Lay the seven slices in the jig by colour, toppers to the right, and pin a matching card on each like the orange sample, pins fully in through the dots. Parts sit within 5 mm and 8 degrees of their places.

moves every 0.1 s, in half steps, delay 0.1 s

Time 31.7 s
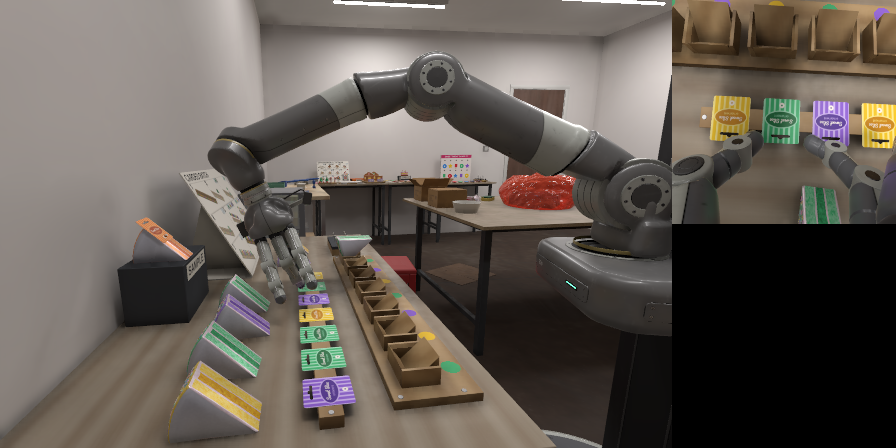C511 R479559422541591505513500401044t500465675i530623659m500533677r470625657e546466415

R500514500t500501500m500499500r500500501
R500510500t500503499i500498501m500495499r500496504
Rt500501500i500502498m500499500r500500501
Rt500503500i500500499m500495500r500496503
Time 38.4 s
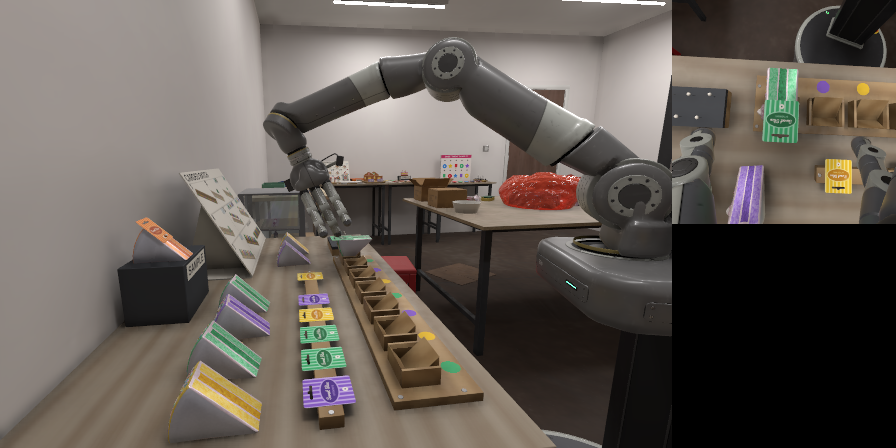C511 R497539469540591505513499401152t500409677i530625657m500590679r470625657e559455432

R504484509503518503500m500489500
R509482518503524505500t500510500m500489500
R511486528504530507500t500508500m500489500
R512490534506532509500t500507500m500489500e522490523
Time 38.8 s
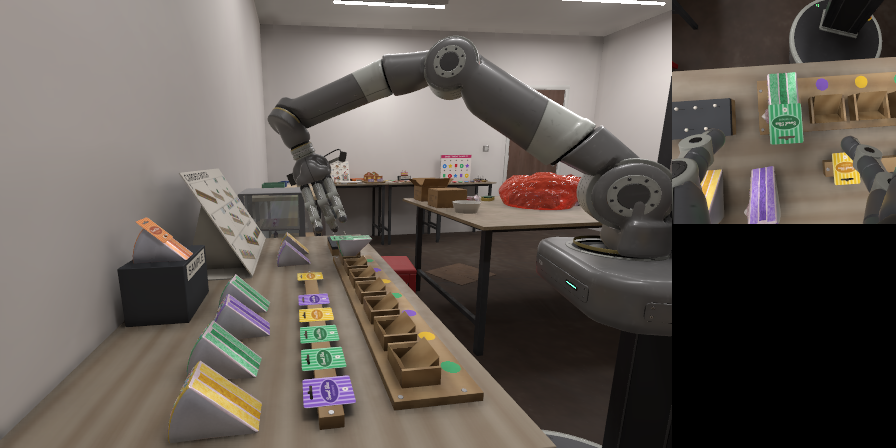C511 R498536473538592501498502400131t500421676i530625657m500576678r470625657e561454433

R515492537506534509500t500506500m500489500e522490523
R515494537506534509500t500506500m500489500
R515498535506532509500t500507500m500489500
R515500535506532509500t500508499m500489500
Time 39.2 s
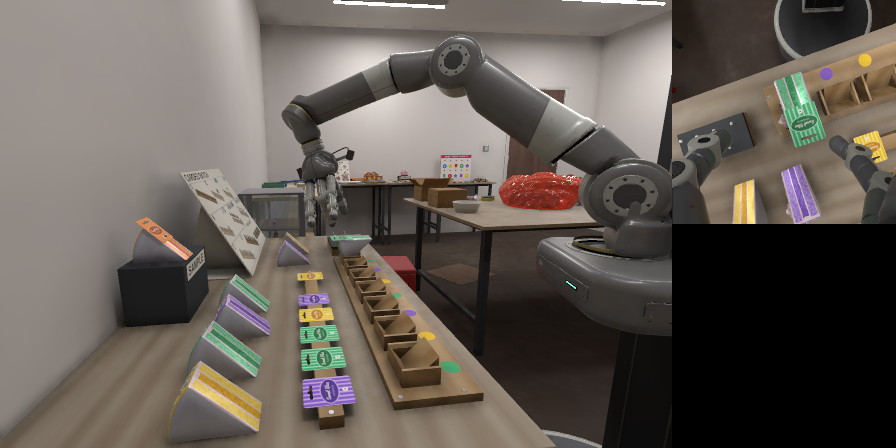C511 R501535480533595497475506403112t500428677i530625657m500563678r470625657e565452437

R515498537506534509500t500509499m500488500
R515500537506534509500t500509499m500488497
R515504535506532509500t500509500m500488492
R515506535506532509500t500509500m500487485
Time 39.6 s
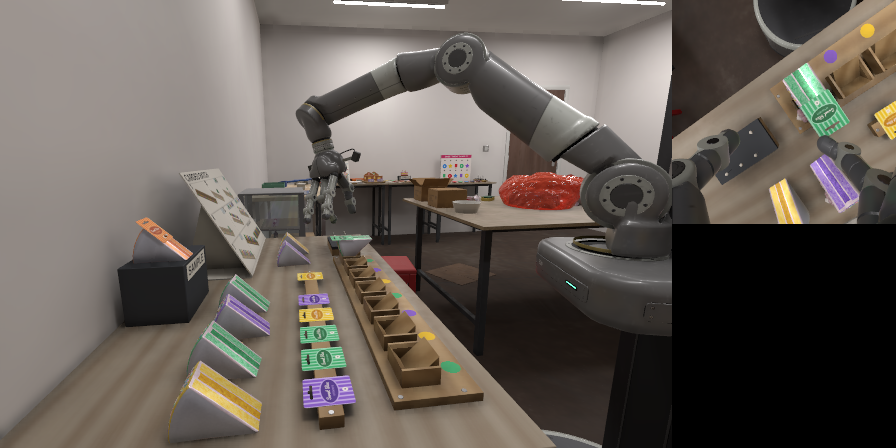C511 R504535489524597494447508415085t500438676i530625657m500546676r470625657e569450440

R515508535506534509500t500509500m500488485
R514514534506534509500t500509500m500490491
R512518532506532509500t500512493m500490496
R511522528506532509500t500512489m500490499
